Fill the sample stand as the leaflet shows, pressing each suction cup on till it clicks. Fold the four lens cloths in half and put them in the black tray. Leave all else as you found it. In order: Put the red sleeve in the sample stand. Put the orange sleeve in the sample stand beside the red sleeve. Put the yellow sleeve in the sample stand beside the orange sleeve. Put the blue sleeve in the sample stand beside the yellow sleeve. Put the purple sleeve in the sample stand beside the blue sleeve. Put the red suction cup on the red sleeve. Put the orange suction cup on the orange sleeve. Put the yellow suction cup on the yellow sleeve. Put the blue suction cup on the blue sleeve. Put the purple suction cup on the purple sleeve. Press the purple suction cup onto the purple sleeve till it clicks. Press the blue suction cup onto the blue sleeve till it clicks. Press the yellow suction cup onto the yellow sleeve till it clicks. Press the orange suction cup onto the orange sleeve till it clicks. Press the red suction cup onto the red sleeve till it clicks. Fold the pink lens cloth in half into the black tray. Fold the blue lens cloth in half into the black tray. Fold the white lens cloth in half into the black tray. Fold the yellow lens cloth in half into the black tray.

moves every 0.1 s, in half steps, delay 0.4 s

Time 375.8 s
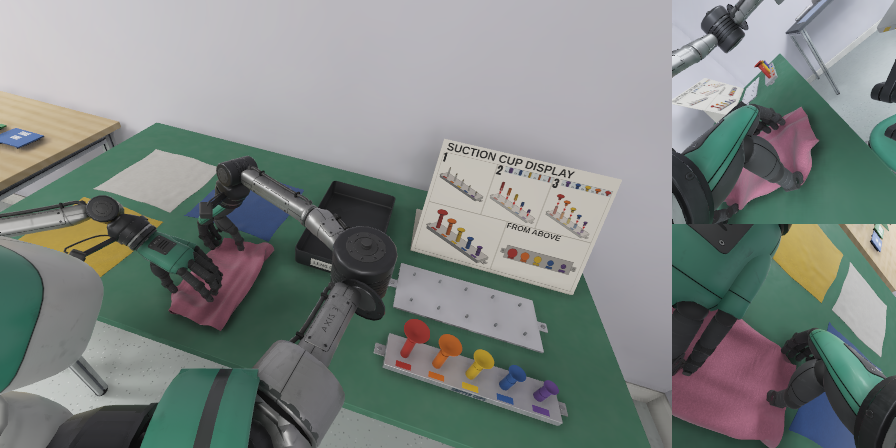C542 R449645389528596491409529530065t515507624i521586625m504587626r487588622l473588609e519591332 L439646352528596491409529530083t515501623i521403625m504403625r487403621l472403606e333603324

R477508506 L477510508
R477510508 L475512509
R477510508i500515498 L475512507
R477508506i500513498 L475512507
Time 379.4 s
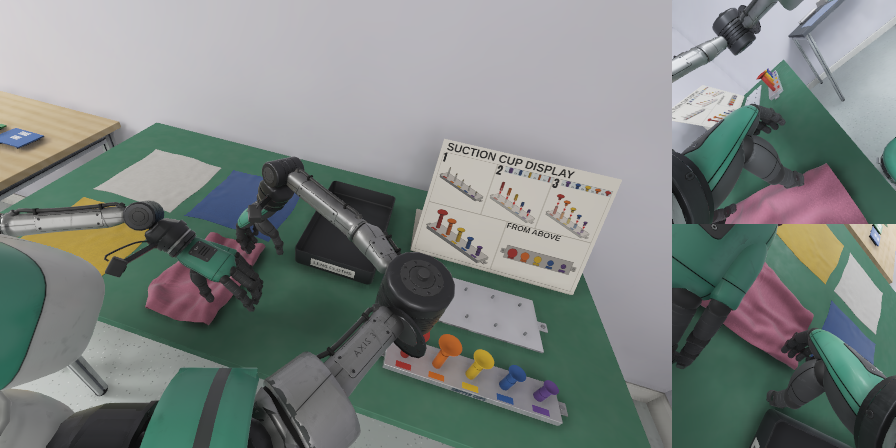C542 R474639382528595491409530530066t515507624i521587625m504587626r487588622l473588609e537589318 L463639343528596490409530530085t515503624i521403625m504403625r487403621l472403606e348599333

hold
R500500500
L500500500
hold
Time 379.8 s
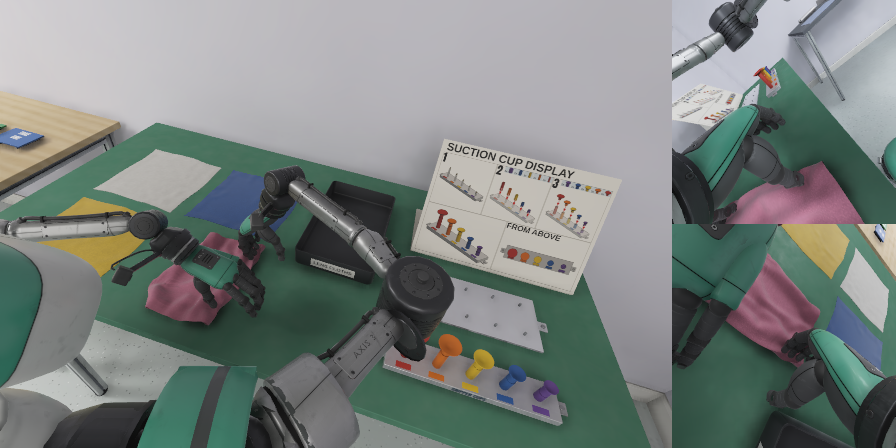C542 R475644382529595490409530529066t515507624i521587625m504587626r487588622l473588609e537591318 L463644343529595490409530530085t515503624i521403625m504403625r487403621l472403606e349602333

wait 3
R499502498 L500502500
L502502499
R502504499 L502504499
hold
R502504499 L499504498
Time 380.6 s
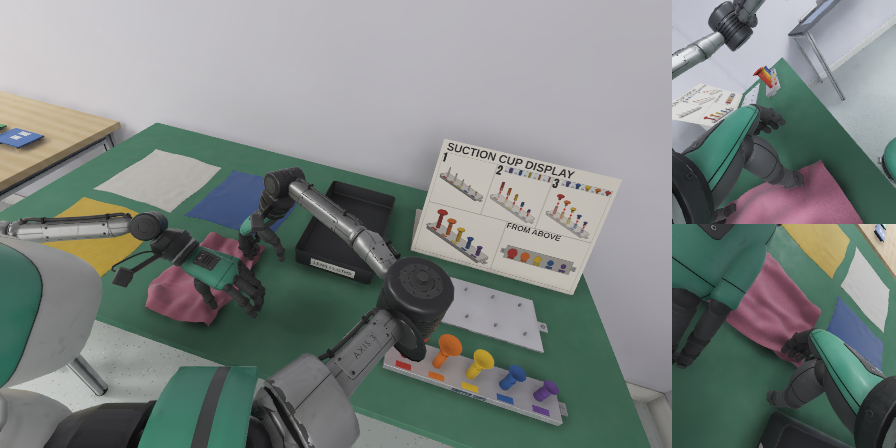C542 R475644382529595490409530530066t515507624i521587625m504587626r487588622l473588609e537591318 L463644343529595491409530530085t515503624i521403625m504403625r487403621l472403606e349602333

R504504499m500501500 L503504497
R509504497 L509504497
R514502493 L515502495
R518500491i500499500 L517500494
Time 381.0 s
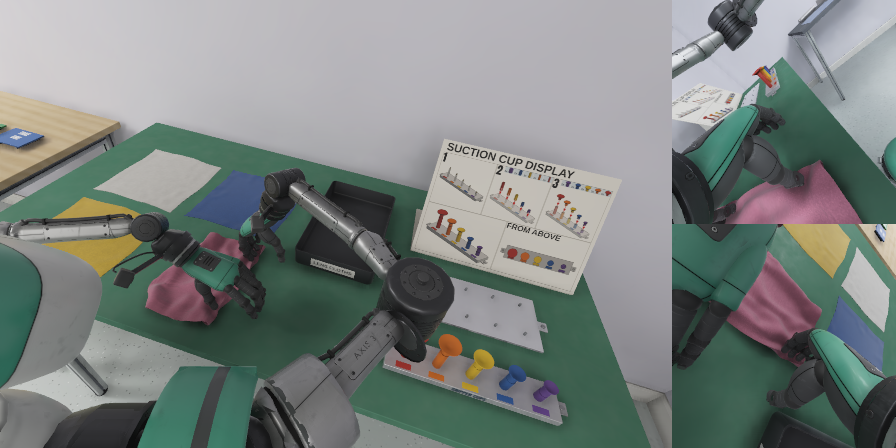C542 R475645382529595491409530530066t515507624i521588625m504587626r487588622l473588609e537591318 L463645343529595491409530530085t515503624i521403625m504403625r487403621l472403606e349602333

R520500491i500498500 L516498492
R518500491m500500499 L516498492
R516498492 L516498492
R514498493i500498500 L516498492
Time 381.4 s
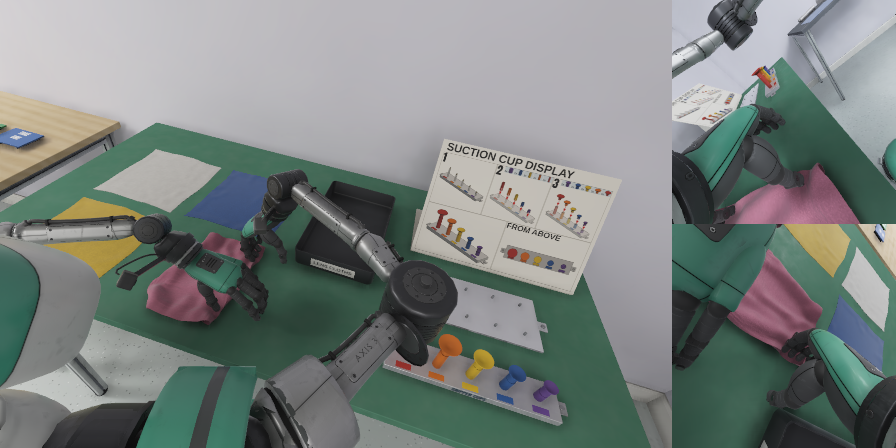C542 R476645381528595491409530530067t515507624i521589625m504588626r487588622l473588609e538592317 L465645342528595491409530530086t515504624i521403625m504403625r487403621l472403606e350602333

R516498492 L516500492
R516500492i500499500 L516502492
R516502492i500501500m500500501 L517504494
R517502494 L519502493
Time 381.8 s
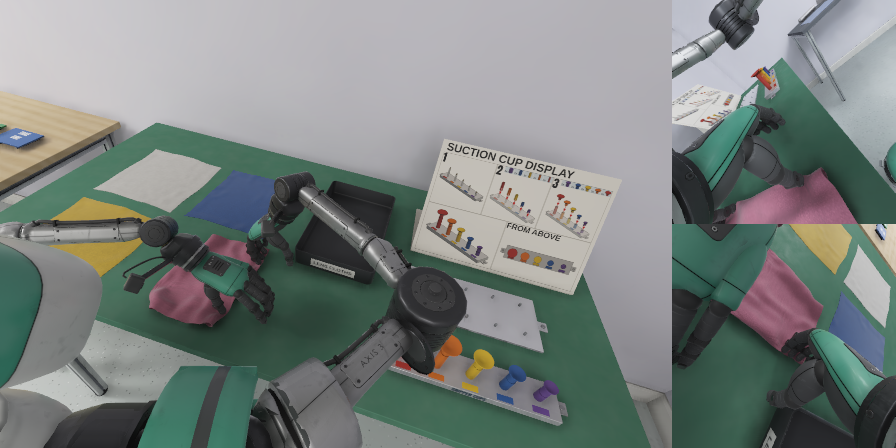C542 R480645379529595490409530530066t515507624i521588625m504588625r487588622l473588609e540592314 L469645340528595490409530530086t515504624i521403625m504403625r487403621l472403606e353602334

R519504493 L518504491
R518504491i500499500 L518502491t500496501
R520504491 L516498492t500497501
R520504491i500495501 L516498492t500496501
